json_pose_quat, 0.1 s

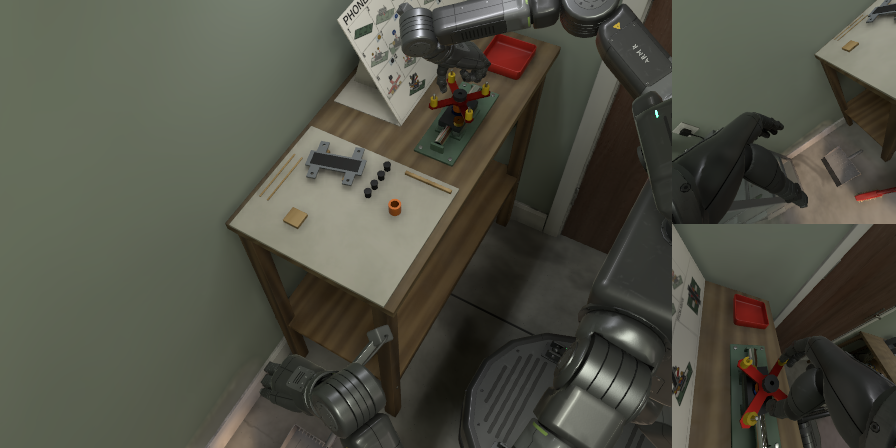R 534 -318 956, -1 -4 -100, -55 -83 4, 61, tips 15 8 125, 24 84 125, 7 84 125, -10 40 66, -22 39 60. L 396 429 988, 0 0 -100, -100 0 0, 96, tips 15 12 123, 21 -106 124, 4 -106 125, -13 -107 122, -28 -104 102. Base. Camera 114 592 1926, 38 -40 -84, -82 -57 -10
{"right": {"position": [0.534, -0.318, 0.956], "rotation": [0.021, 0.957, -0.290, -0.001], "gripper": 0.061, "thumb": [0.015, 0.008, 0.125], "index": [0.024, 0.084, 0.125], "middle": [0.007, 0.084, 0.125], "ring": [-0.010, 0.040, 0.066], "little": [-0.022, 0.039, 0.060]}, "left": {"position": [0.396, 0.429, 0.988], "rotation": [0.001, 0.707, -0.707, 0.000], "gripper": 0.096, "thumb": [0.015, 0.012, 0.123], "index": [0.021, -0.106, 0.124], "middle": [0.004, -0.106, 0.125], "ring": [-0.013, -0.107, 0.122], "little": [-0.028, -0.104, 0.102]}, "base": [0.000, 0.000, 0.000]}

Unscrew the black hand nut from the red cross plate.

{"right": {"position": [0.533, -0.320, 0.952], "rotation": [0.021, 0.957, -0.290, -0.004], "index": [0.024, 0.085, 0.125], "middle": [0.007, 0.085, 0.125], "little": [-0.021, 0.039, 0.059]}, "left": {"position": [0.396, 0.429, 0.987]}}
